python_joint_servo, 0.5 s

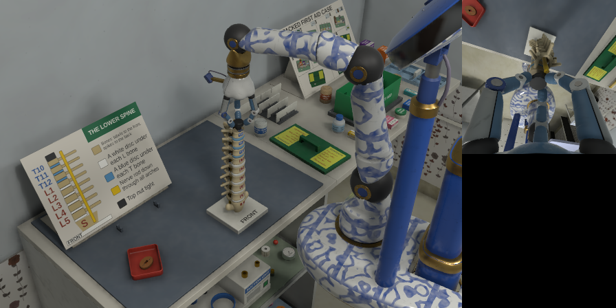R joints 5 5 12 90 -1 85 120, 450 43 1167, 0 0 -100, -39 -92 0, 26, tips 0 -22 147, 17 11 146, -14 16 147. Torso joints 521. Base. Camera -268 1214 2102, 43 -67 -61, -85 -53 -1
arm.servo_j([0.079, 0.096, 0.207, 1.571, -0.018, 1.480, 2.099])
arm.gripper.move(0.026)
arm.move_thumb(0.000, -0.022, 0.147)
arm.move_index(0.017, 0.011, 0.146)
arm.move_middle(-0.014, 0.016, 0.147)
torso.move(0.521)
base.move(0.000, 0.000, 0.000)

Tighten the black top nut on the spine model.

arm.servo_j([0.077, 0.097, 0.209, 1.568, -0.018, 1.483, 2.102])
arm.gripper.move(0.035)
arm.move_thumb(0.000, -0.026, 0.147)
arm.move_index(0.021, 0.014, 0.145)
arm.move_middle(-0.018, 0.017, 0.147)
